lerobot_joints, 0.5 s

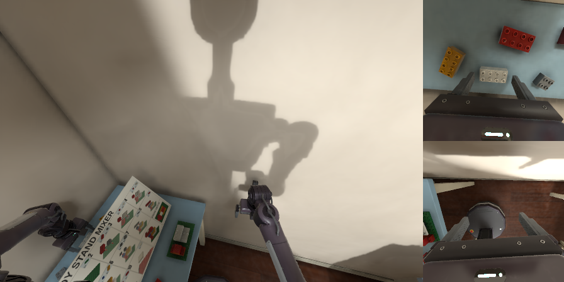R joints -4 1 -15 97 6 -93 9, 421 -139 148, 0 0 -100, 0 -100 0, 110. L joints 18 63 -58 39 -45 10 145, 273 645 38, 0 0 -100, -99 10 0, 81. Torso joints 916. Base. Camera 136 12 873, 73 7 -68, 10 -99 0
{"right_j1.pos": -3.9, "right_j2.pos": 1.4, "right_j3.pos": -15.1, "right_j4.pos": 97.5, "right_j5.pos": 6.3, "right_j6.pos": -93.3, "right_j7.pos": 8.9, "right_grip.pos": 100, "left_j1.pos": 17.6, "left_j2.pos": 63.2, "left_j3.pos": -58.3, "left_j4.pos": 39.1, "left_j5.pos": -45.4, "left_j6.pos": 9.5, "left_j7.pos": 145.1, "left_grip.pos": 74, "t1.pos": 916.0, "forward.pos": 0.0, "left.pos": 0.0, "turn_left.pos": 0.0}

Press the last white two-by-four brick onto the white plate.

{"right_j1.pos": -4.0, "right_j2.pos": 1.4, "right_j3.pos": -15.1, "right_j4.pos": 97.6, "right_j5.pos": 6.3, "right_j6.pos": -93.3, "right_j7.pos": 8.9, "right_grip.pos": 100, "left_j1.pos": 21.9, "left_j2.pos": 57.0, "left_j3.pos": -61.7, "left_j4.pos": 27.7, "left_j5.pos": -45.5, "left_j6.pos": 12.3, "left_j7.pos": 140.3, "left_grip.pos": 74, "t1.pos": 916.0, "forward.pos": 0.0, "left.pos": 0.0, "turn_left.pos": 0.0}
